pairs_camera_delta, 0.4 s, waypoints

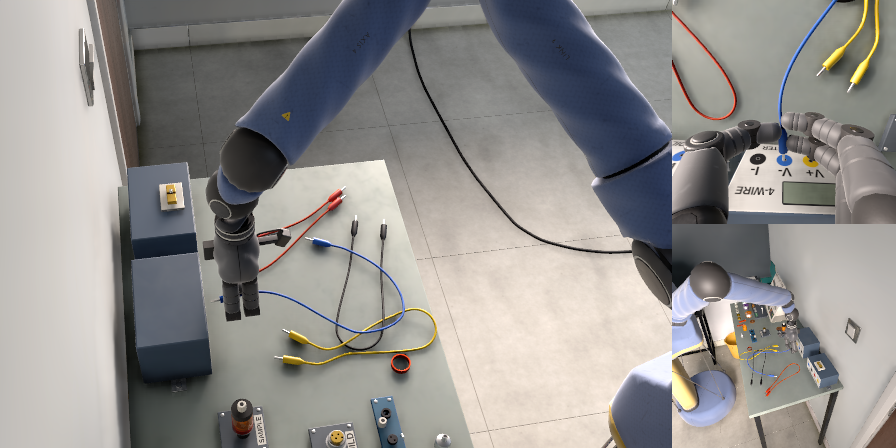R -161 122 1435, -5 63 77, 19 76 -62, 2, tips 0 -14 158, 15 6 160, -15 14 160. Base. Camera 1248, 6 -63 -77

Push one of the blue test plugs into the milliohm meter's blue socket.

position x=-8 y=+14 z=+5 rotation rx=-0.1 ry=+4.1 rz=+4.7 grip=-2 thumb thumb_x=+0 thumb_y=+3 thumb_z=-2 index index_x=+0 index_y=-1 index_z=-1 middle middle_x=+0 middle_y=-3 middle_z=-2 | base forward=+0 left=+0 turn_left=+0.0
